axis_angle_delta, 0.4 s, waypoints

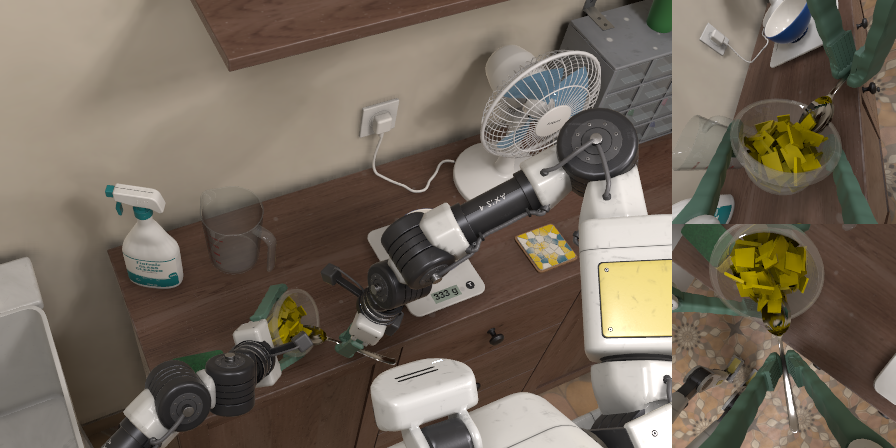R 507 -123 111, 18 18 -97, 71 -71 0, 6. L 591 -43 105, 56 -61 -57, -72 -1 -70, 107. Camera -59 254 1349, 52 -30 -80, -42 -91 7

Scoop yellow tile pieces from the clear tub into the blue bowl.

right position: 0.0 0.0 -0.2; rotation: 0.88 -0.47 0.00 0.2; gripper: 0.0
left position: 0.0 0.0 0.0; rotation: 0.53 -0.80 -0.29 0.2; gripper: 10.3
